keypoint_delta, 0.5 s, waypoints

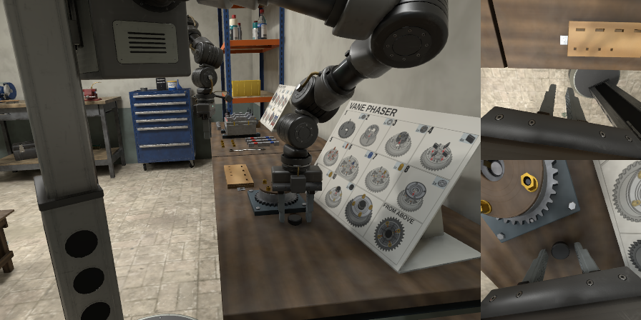R 120 333 661, 0 100 0, 100 0 -4, 52. L -129 219 1121, 0 100 0, -10 0 -99, 20. Base. Camera 352, -1 27 96, 100 3 0

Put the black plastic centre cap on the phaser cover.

R500500501537500498463500501 L500500500 B500500500
